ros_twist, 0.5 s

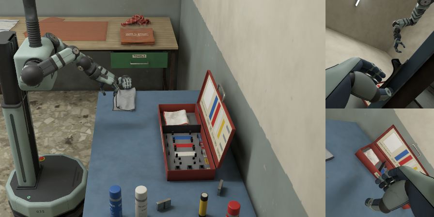R 455 -287 210, 9 1 -100, 100 1 9, 36, tips 13 15 104, 18 63 106, 3 64 105, -11 64 102. L 526 132 5, 10 -94 -31, -3 31 -95, 24, tips 13 -19 104, 17 -56 105, 4 -56 105, -11 -57 102. Base. Camera 590 -1962 1132, 7 85 -52, 100 -6 3

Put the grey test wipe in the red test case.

right_twist: {linear: {x: 0.000, y: 0.000, z: 0.000}, angular: {x: 0.00, y: 0.00, z: 0.00}}
right_gripper: {position: 0.036}
right_thumb: {thumb_x: 0.000, thumb_y: 0.000, thumb_z: 0.000}
right_index: {index_x: 0.000, index_y: 0.000, index_z: 0.000}
right_middle: {middle_x: 0.000, middle_y: 0.000, middle_z: 0.000}
right_ring: {ring_x: 0.000, ring_y: 0.000, ring_z: 0.000}
left_twist: {linear: {x: 0.000, y: 0.000, z: 0.000}, angular: {x: 0.00, y: 0.00, z: 0.00}}
left_gripper: {position: 0.008}
left_thumb: {thumb_x: -0.001, thumb_y: -0.013, thumb_z: 0.000}
left_index: {index_x: 0.000, index_y: 0.015, index_z: 0.000}
left_middle: {middle_x: 0.000, middle_y: 0.015, middle_z: 0.000}
left_ring: {ring_x: 0.000, ring_y: 0.015, ring_z: 0.000}
cmd_vel: {linear: {x: 0.000, y: 0.000}, angular: {z: 0.000}}
